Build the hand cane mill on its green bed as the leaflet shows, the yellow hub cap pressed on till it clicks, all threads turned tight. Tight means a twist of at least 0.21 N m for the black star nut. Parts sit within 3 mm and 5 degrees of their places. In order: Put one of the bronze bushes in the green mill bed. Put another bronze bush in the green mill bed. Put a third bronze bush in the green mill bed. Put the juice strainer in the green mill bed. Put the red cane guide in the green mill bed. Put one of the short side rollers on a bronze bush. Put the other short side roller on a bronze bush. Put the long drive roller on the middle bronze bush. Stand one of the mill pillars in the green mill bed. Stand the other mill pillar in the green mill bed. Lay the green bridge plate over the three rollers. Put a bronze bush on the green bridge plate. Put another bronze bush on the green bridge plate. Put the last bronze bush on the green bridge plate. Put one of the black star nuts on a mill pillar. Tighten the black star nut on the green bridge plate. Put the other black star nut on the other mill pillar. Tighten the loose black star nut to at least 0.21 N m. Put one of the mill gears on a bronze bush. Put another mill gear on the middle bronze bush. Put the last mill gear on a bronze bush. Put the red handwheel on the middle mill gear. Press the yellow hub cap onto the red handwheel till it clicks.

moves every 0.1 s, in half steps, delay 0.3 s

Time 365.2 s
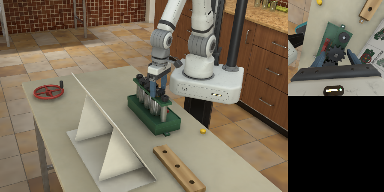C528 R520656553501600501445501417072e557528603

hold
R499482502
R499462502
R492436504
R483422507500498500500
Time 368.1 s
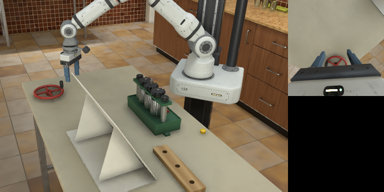C528 R419664599502600500467501405072e498560613

R412542541499494502500
R422546534499494502500
R447548523
R474542509
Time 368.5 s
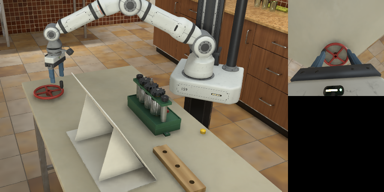C528 R399672609502600500472500404072e485580618

R493524502
hold
hold
hold
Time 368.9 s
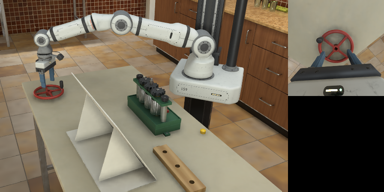C528 R387681614502600500474500403072e477601620

hold
R500512500502498501479
R500526500
R498540499500500500500
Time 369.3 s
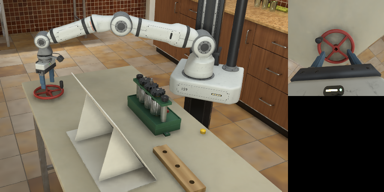C528 R387682614501600500474500403072e477602620

R498542499
R500538500
R500526500
hold
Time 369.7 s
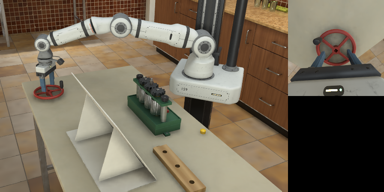C528 R387687614501600500475501403072e476605620

hold
hold
R502500501
hold
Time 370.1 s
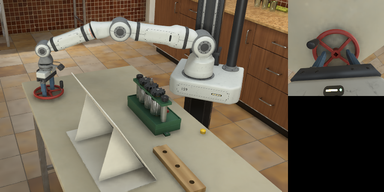C528 R387693614501600500475500403062e475608620

hold
hold
R500500500500500500460
R500500500500500500460
